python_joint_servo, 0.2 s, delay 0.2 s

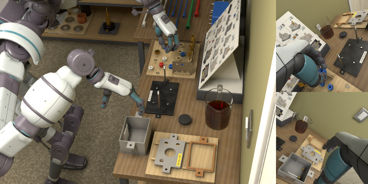R joints 78 77 -18 130 -105 92 -137, 580 -380 1118, 0 0 -100, 100 0 0, 119, tips 21 -14 152, 30 130 154, 6 130 155. L joints 105 52 -63 123 69 -77 35, 668 115 1015, -1 0 -100, -85 53 1, 11, tips 23 -43 152, 34 -73 153, 8 -77 154. Torso joints 380. Base. Camera 934 -1412 2238, -19 69 -70, 98 20 -7
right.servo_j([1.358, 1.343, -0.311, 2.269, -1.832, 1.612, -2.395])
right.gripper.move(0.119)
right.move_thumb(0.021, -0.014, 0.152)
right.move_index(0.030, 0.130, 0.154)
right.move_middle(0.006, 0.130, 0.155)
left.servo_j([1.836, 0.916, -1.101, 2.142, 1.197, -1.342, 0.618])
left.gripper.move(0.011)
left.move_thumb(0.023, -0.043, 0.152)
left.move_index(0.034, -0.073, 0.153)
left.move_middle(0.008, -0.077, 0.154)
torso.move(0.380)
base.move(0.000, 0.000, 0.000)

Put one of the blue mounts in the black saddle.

right.servo_j([1.358, 1.346, -0.308, 2.270, -1.829, 1.609, -2.394])
left.servo_j([1.876, 0.706, -1.146, 2.050, 1.180, -1.343, 0.577])
left.gripper.move(0.000)
left.move_thumb(0.021, -0.050, 0.150)
left.move_index(0.033, -0.072, 0.153)
left.move_middle(0.008, -0.070, 0.151)
